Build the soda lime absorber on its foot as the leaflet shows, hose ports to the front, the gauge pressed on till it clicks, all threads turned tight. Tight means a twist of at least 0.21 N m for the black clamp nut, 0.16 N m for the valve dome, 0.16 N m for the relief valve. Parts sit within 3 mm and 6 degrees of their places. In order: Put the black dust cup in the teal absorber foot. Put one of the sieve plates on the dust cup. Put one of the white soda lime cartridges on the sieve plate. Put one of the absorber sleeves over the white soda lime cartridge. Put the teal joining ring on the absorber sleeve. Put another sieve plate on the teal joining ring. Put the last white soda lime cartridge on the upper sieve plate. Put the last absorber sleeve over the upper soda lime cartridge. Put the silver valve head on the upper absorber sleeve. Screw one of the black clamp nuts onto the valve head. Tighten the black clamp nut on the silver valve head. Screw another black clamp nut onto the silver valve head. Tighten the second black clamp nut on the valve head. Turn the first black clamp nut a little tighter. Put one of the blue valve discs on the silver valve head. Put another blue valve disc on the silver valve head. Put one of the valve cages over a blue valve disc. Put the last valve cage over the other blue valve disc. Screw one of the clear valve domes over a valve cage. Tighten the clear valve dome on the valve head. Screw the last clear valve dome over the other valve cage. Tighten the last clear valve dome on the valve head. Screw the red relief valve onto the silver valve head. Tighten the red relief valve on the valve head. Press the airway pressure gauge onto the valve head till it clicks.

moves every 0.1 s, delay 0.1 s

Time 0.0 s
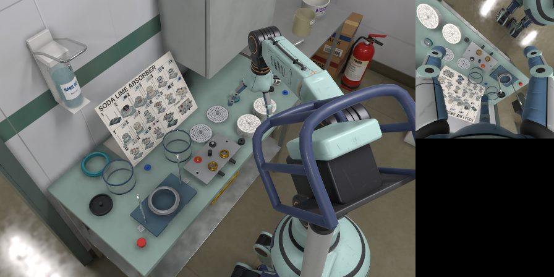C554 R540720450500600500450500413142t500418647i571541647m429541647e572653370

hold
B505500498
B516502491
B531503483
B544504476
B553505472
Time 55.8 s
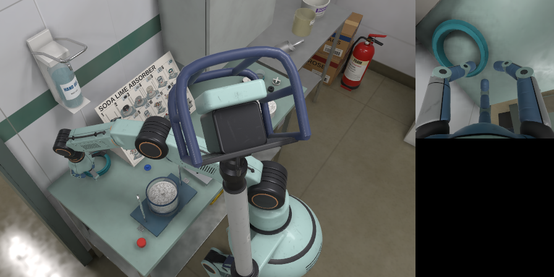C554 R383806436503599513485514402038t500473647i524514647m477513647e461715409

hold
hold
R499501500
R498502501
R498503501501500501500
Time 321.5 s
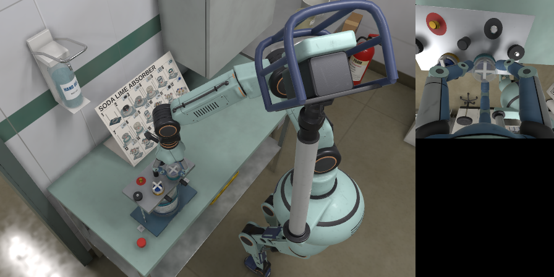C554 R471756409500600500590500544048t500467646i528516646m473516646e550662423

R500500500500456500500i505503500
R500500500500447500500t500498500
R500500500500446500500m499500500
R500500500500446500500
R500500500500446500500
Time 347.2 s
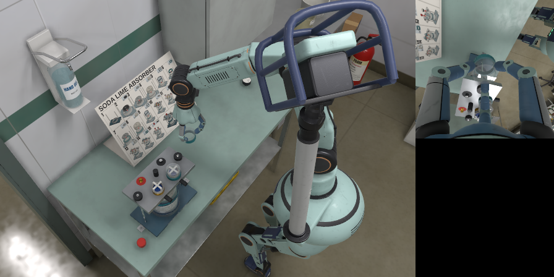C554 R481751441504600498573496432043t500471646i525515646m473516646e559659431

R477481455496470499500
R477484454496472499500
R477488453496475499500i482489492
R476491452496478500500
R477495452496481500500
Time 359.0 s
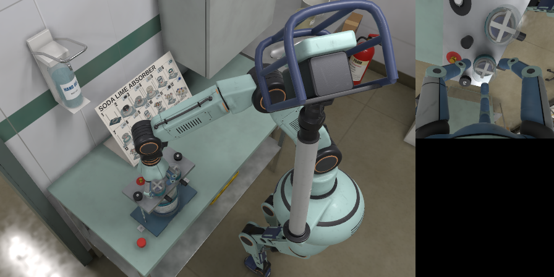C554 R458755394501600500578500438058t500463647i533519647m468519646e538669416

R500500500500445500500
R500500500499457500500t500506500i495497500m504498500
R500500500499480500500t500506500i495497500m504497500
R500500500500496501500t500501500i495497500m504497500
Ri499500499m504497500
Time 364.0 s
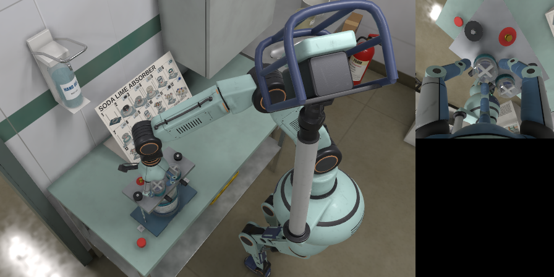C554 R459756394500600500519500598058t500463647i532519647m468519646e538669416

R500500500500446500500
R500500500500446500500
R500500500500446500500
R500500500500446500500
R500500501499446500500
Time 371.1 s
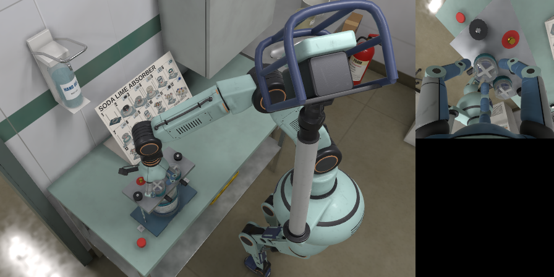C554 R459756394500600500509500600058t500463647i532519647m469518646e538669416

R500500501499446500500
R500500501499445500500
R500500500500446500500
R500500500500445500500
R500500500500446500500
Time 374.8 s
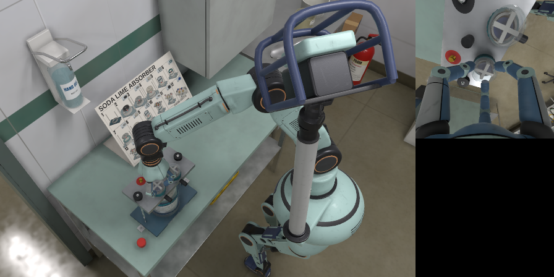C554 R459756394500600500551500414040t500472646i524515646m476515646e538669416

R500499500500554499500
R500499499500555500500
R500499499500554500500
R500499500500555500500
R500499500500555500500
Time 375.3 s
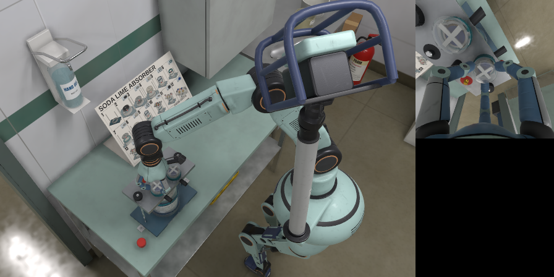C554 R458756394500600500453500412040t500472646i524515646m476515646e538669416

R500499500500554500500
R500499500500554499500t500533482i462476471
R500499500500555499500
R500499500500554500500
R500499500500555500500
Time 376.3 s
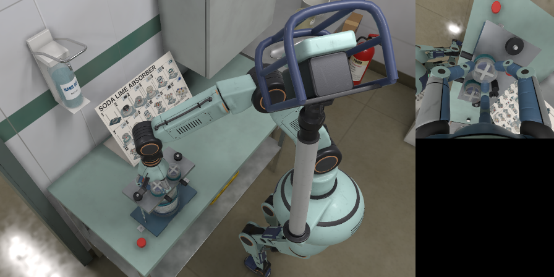C554 R458757394500600500445500584040t500472646i524514646m476515646e538669416

R500499501500555500500
R501499501500555500500
R501499500500554500500
R500499500500554500500
R500499500500555500500i460478471m535475472
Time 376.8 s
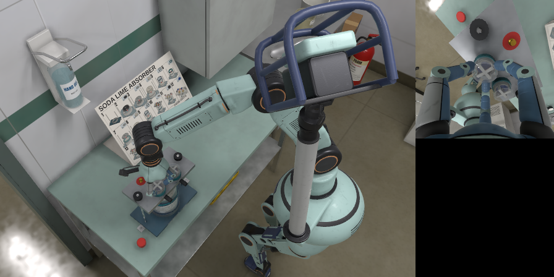C554 R459757394500600500543500590040t500472646i526512646m478516645e538669416

R500500500500495500500
Ri454486471m527468475
Ri456482470m530470474
Ri460480471m535472472
hold
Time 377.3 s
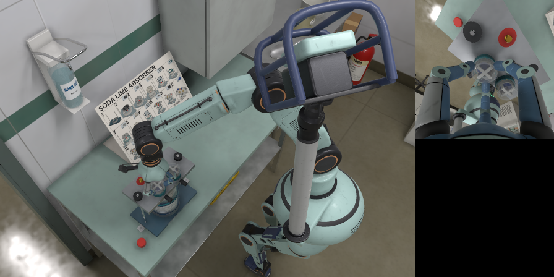C554 R458757394500600500539500592040t500472646i524513646m477516645e538669416

R501500500500501500500
R501500500500506500500
R501500500500511500500
R501500500500514500500i459481471m534471472
R500500500500499500500
Ri456484471m531468473
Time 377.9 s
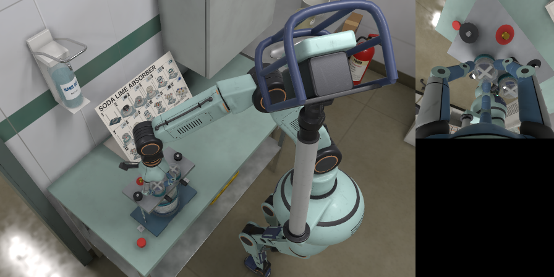C554 R459757394499600500550501586040t500471646i527510646m479518645e539669416

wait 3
Rt500529486i462484477m529472477
Rt500513495i482493493m514488493
Rt500499500i500500501m500500501
Rt500497500i502501500m498501500
Rt500496500i503502500m497502500
Rt500493500i506505500m493502500
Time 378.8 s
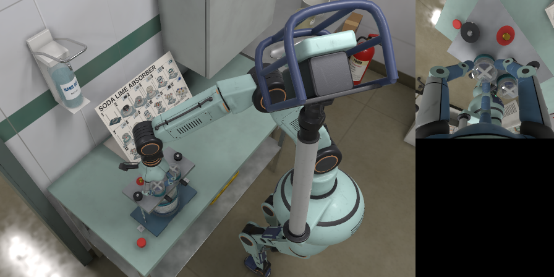C554 R458757394499600500545500589046t500468646i528513646m475518646e538669416

Ri507507500m492501500
Rt500497500i504504500
R500499500i501502500m497500500
R500492500
R500484500t500503500i497499500m502498500
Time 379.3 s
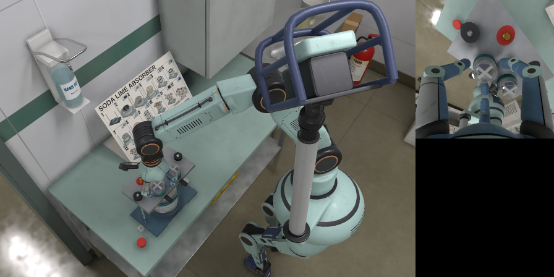C554 R458756394500600500546500589060t500462646i533519647m467519646e539669416

R499479499500497500500t500504500i496498500m503498500
R498478497500492500500t500504500i496498500
R495483494500483500500t500504500i496498500m503498500
R492490490500474500500t500501500m502499500
R489498486500465500500t500511497i485491495m515492496
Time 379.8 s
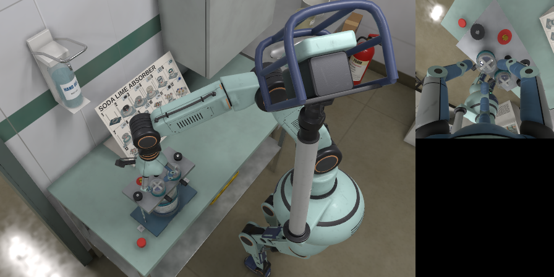C554 R457746393499600500528501596050t500468646i528516646m471517646e539669415

R487503483500459500500t500503500i496498499m503498500
R487506483501456500500t500498501i503502501m498501501
R487508483500455500500t500495502
R487509483500455500500
R488510485500454500500
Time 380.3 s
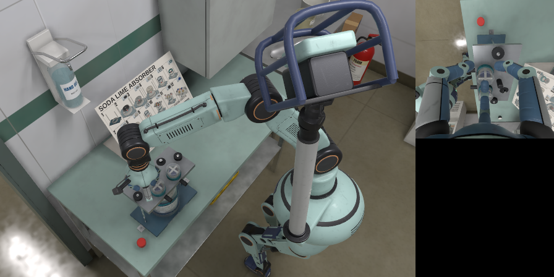C554 R450748383500600500451500587046t500469647i526516646m473515646e531676409

R488510486500455500500
R489511486500455501500
R489512486500455501500
R489513486500455500500
R488516486500455500500
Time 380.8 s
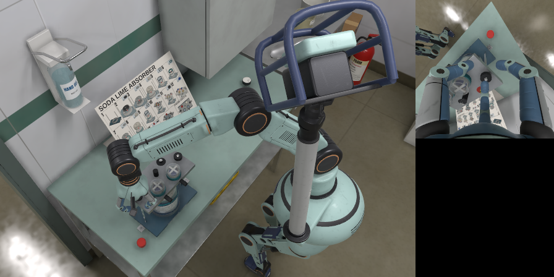C554 R444754376500600500402500519047t500469647i527516647m473516646e524683404

R488519485500454500500
R487524484500456500500
R485529483500460500500
R485536483500474500500
R486540485500490500500
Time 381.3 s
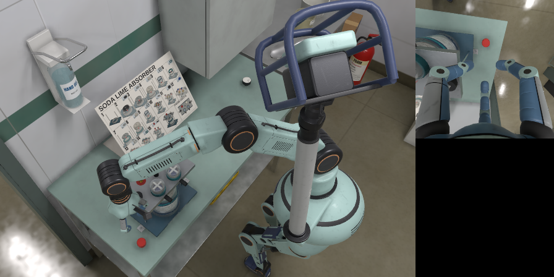C554 R436767367501600500418501443047t500469647i527516647m473516646e515697397

R491540490
R497537496499500501500
R506536501
R512536504
R515535505
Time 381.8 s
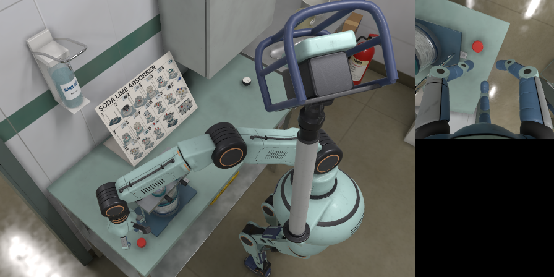C554 R435789364500600500420500440047t500469647i527516647m473516646e512703395

R516532505
R512526504
R507520503
R504512501
R502505500
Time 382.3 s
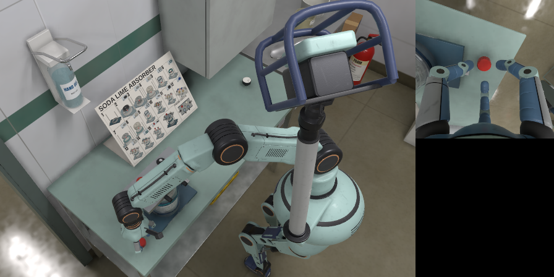C554 R441803366500600500420500440047t500469647i527516647m473516646e512703396

hold
hold
hold
R499501500
R498503500500499500500
R498505500
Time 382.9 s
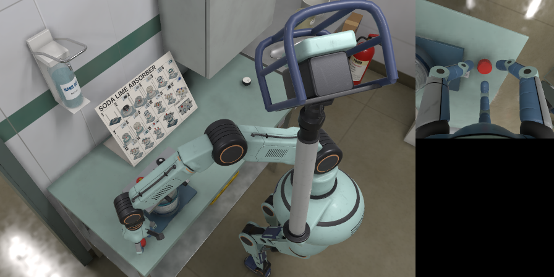C554 R441804366500600500420500440047t500469647i527516647m473516646e511703396

R499506501
R500506501
R500506500
R500505500
R500505500
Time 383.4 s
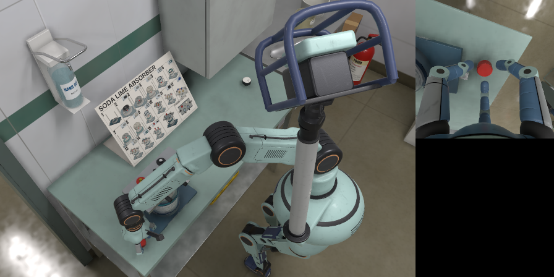C554 R440807366500600500421500439047t500469647i527516647m473516646e511705396

R500506500
R500505500
hold
hold
Rt500502500i499499500
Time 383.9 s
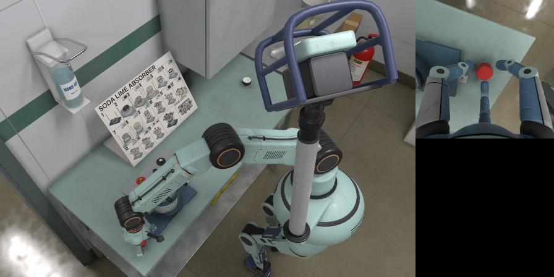C554 R440809366500600500421500439047t500469647i527516647m473516646e510706396

Rt500505500i496497500m503498500
Rt500505500
Rt500505500i496498500m503498500
Rt500505500i496498500m504498500
Rt500505500i496498500
Rt500505500i496498500m503498500
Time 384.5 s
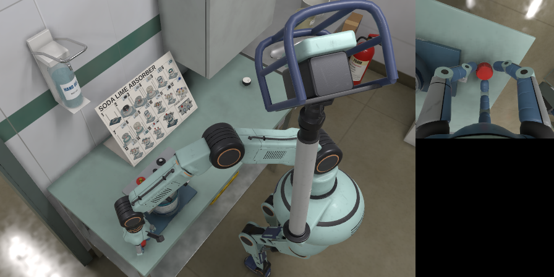C554 R440809366500600500421500439034t500477647i522513647m477513646e510706396

Rt500505500i496498500m503498500
Rt500505500i496497500m503498501
Rt500502499i498499499m501500500
Rt500510495i488493494m511494495
Rt500517491i479487487m521488488
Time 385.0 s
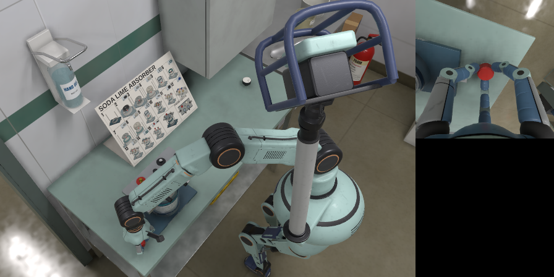C554 R440809366500600500421500439027t500481647i519511647m479512647e510706396

Rt500521489i474484483m526485484
hold
hold
R500490499504500497500t500518491i477487487m522487488
R498479499507499495500t500514493i482490490m517490491
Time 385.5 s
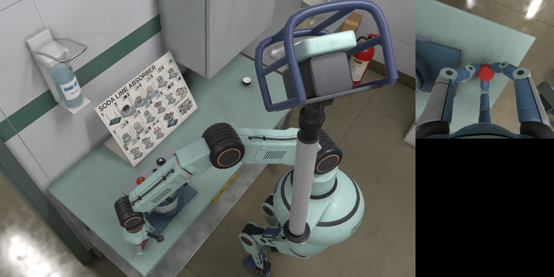C554 R440808366502600502421503439025t500482646i518511646m481511646e510707395

R494470498505495496500t500515493i480489489m518489490
R490464497501489498500t500517491i478487487m521488488
R485460499499480499500t500516492i480488488m519489489
R483459502498472499500t500514493i482490490m517490491
R485460507498466498500t500516492i479488488m520488489
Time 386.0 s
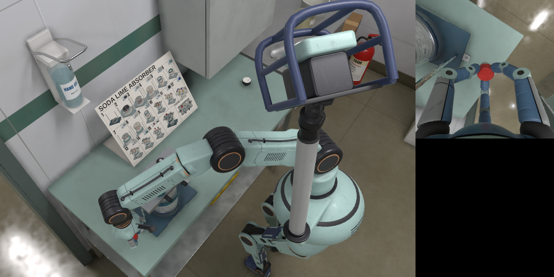C554 R434788366504600506442507419025t500482646i518511646m480512646e510708394

R489460512498462498500t500518491i477487486m522487487
R493461518497458499500t500520490i474485484m525486485
R496460522497455499500
R497462523498455499500
R498465524498454499500
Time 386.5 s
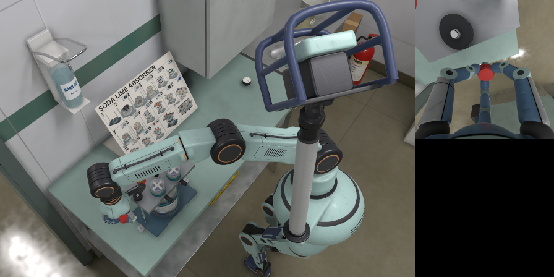C554 R431766376503600504517503402025t500482646i518511646m481512646e511702399

R501469525498453500500
R503472526498454500500
R507475528498454500500
R512479531499455500500
R517484532499459500500
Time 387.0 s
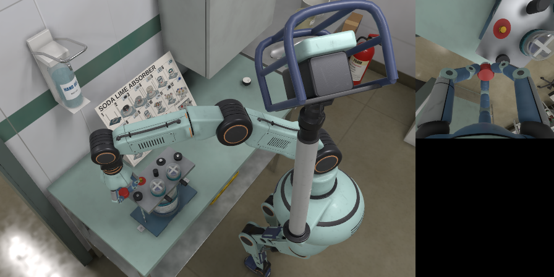C554 R434752390501600501587500450025t500482646i518511646m481512646e518690409

R519488532499465500500
R518494526499476500500
R515500519500486500500
R509506512t500517491i477487486m522487487
R505510507t500515493i479489489m520488489
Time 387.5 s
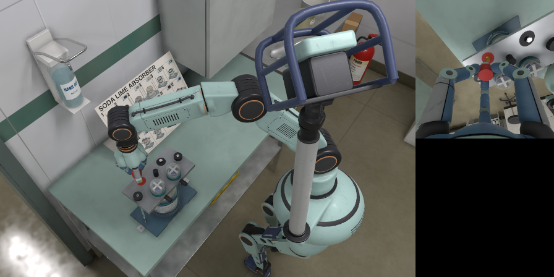C554 R442750403500600500599500488025t500482646i518511646m481512646e527678417

R503507503t500513493i481490490m518490490
R501502501500500500500
Rt500513494
hold
hold
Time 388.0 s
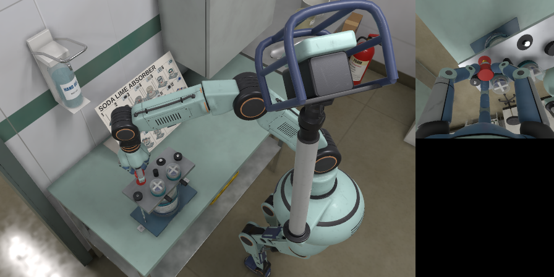C554 R443752404500600500599500488025t500482646i518511646m480511646e527678417

R499502499
R499505499
R499506499
R500506499
R500505500
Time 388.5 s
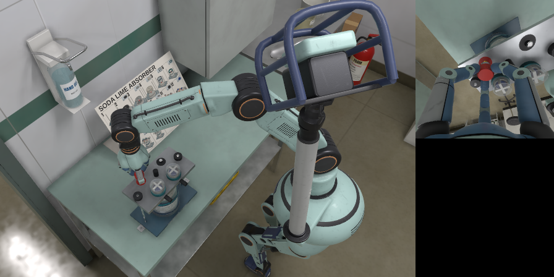C554 R443754403500600500599500488025t500482646i518511646m480511646e527679417

R500505500
R500506500
R500505500
R500503500
R500502500
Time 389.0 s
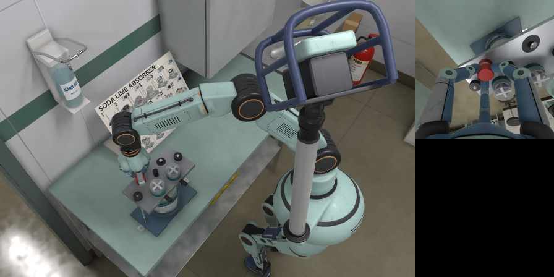C554 R442757403500600500599500488025t500482646i518511646m480511646e526679417

R500502500
R500502500
R500503500t500515493i480490489m519489489
Rt500517492i478488487m522488488
R500500500t500519490i475487485m524487485
Rm524487486
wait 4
R500500501500521500500t500520490i473486484m526485484
R500500501500543500500t500522488i472485481m528484482
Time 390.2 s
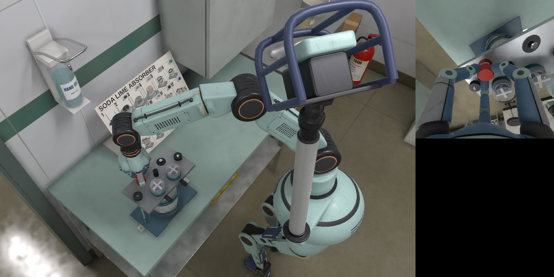C554 R443757403500600500599500483025t500482646i518511646m481511645e526679417

R500500501500550500500t500524487i469483479m530483480
R500500501500551500500t500527484i466481475m533481475
R500500501500551500500t500529481i463480470m536479471
R500500501500551501500t500530480i461479468m537478469
R500500500500551501500
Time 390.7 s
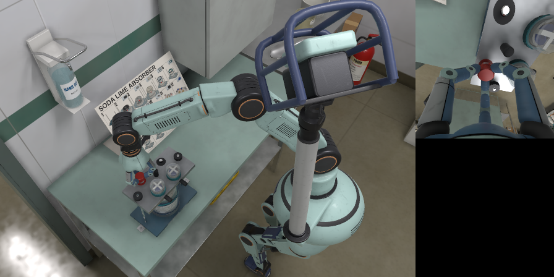C554 R443757404500600500544500410024t500483645i518511646m481512645e527679417

R500500500500550500500t500529481
R500500500500550500500
R499500500500551500500
R499500500500552501500
R499500500500551501500
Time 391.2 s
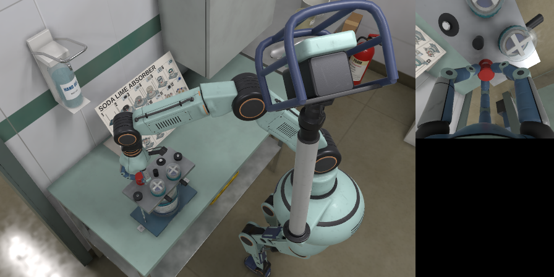C554 R443757404500600500451500413024t500483645i518510646m482512645e527678417

R499500500500551500500
R499500500500552500500
R499500501500552501500
R499500501500551501500
R498500501500551500500
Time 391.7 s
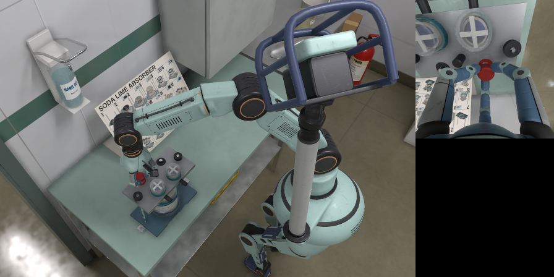C554 R444757403500600500400500491024t500483645i519510646m482512645e527678417

R498500501500551500500
R499500501500551500500
R499500501500551500500
R499500502501552500500
R499500502501551500500i460481468m536478470
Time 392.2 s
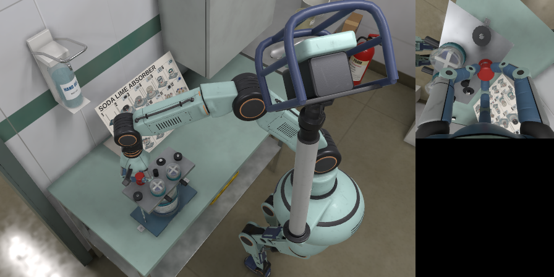C554 R443757403500600500436500577024t500482646i519510646m482511645e527678417

R499500502500551500500
R499500502500551500500
R499500502500551500500
R499500502501548500500t500524486i468485478m529482479
R500500502501530500500t500508497i488494495m511493495
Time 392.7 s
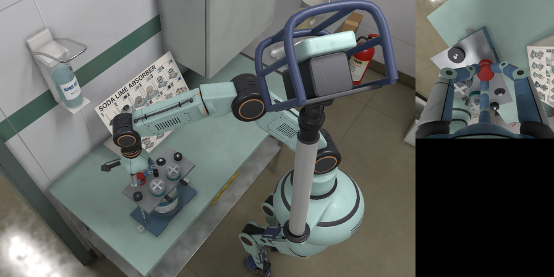C554 R443757403500600500527500596024t500482646i518510646m481511645e526679417

R500499502500510500500t500499500i501500500m500501500
R500495501t500497500i503501500m498502500
R500491501500496500500t500496500i504503500m497503500
R500492501500477500500t500492499i506504500m494504500
R501497500500458500500t500493500i504503501m495503501
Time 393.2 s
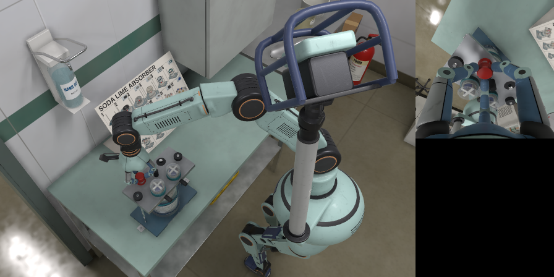C554 R443755403500600500537500593033t500477646i522512646m478513646e527678417

R500500500500450500500m498501501
R500500500500449500500
R500501500500449500500
R500500500501449500500
R500500500501448500500
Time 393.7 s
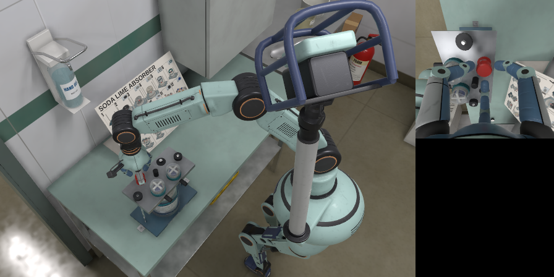C554 R443755403499600500447500585042t500471646i525514647m474515647e527678417

R500500500500448499500
R500500500500448499500
R500500500500448500500
R500500500500448500500
R500500500500449500500
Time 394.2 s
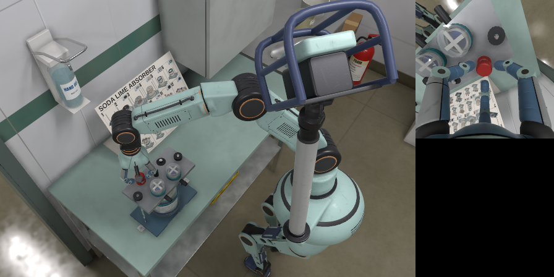C554 R443755403500600500400500502042t500471646i525514647m475515647e527678417

R500500500500449500500
R500500500500448500500
R500500500500448499500
R500500500501449500500
R500501500500449500500
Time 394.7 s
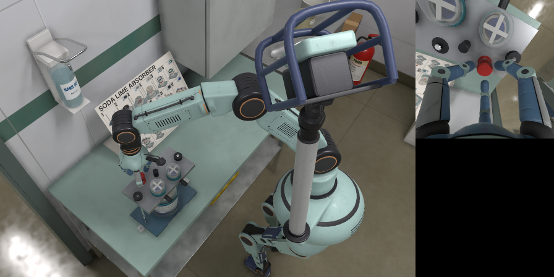C554 R443755403500600500442500418042t500471646i525514647m475515647e527678417

R501500500500449500500
R500500501500448500500
R500500500500448500500
R500500500500448500500
R500500500500449500500
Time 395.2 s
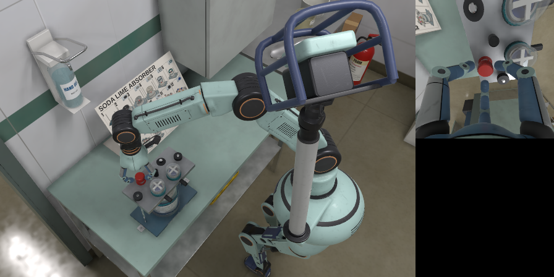C554 R443755403500600500536500407042t500471646i525514647m475515647e527678417

R500500500501449500500
R500500500501448500500
R500500500500448500500
R500501500500453500500
R500505501500471500500
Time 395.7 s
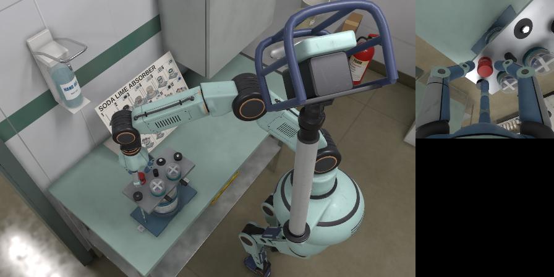C554 R443755403500600500597500477042t500471646i525514647m475515647e527678417

R500509500500490500500t500504500i495497500m504497500
R500507500
Rt500504501i495497500m504497500
Rt500504501i495497500m504498500
R500500500t500505500i495497500m505498500
